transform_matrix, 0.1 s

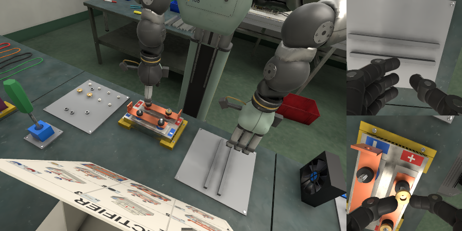R 479 -46 90, 0 0 -100, -90 -43 0, 13, tips 0 -17 129, 23 86 141, 0 14 131, -23 87 141. L 525 282 119, 0 -1 -100, -100 -5 0, 13, tips 0 16 145, 23 -15 146, 0 -15 147, -23 -15 147. Base. Camera 903 200 517, -66 -23 -72, -44 89 12
right matrix: 0.427 -0.904 0.000 0.479 -0.904 -0.427 0.002 -0.046 -0.002 -0.001 -1.000 0.090; gripper: 0.013; thumb: 0.000 -0.017 0.129; index: 0.023 0.086 0.141; middle: 0.000 0.014 0.131; ring: -0.023 0.087 0.141
left matrix: 0.045 -0.999 -0.002 0.525 -0.999 -0.045 -0.008 0.282 0.008 0.002 -1.000 0.119; gripper: 0.013; thumb: 0.000 0.016 0.145; index: 0.023 -0.015 0.146; middle: 0.000 -0.015 0.147; ring: -0.023 -0.015 0.147
base: 0.000 0.000 0.000

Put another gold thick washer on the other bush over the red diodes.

right matrix: 0.428 -0.904 0.000 0.479 -0.904 -0.428 0.002 -0.045 -0.002 -0.001 -1.000 0.088; gripper: 0.000; thumb: 0.000 -0.015 0.128; middle: 0.000 0.010 0.129; ring: -0.023 0.087 0.140
left matrix: 0.046 -0.999 -0.002 0.525 -0.999 -0.046 -0.008 0.282 0.008 0.003 -1.000 0.119; gripper: 0.014; thumb: 0.000 0.017 0.145; index: 0.023 -0.015 0.147
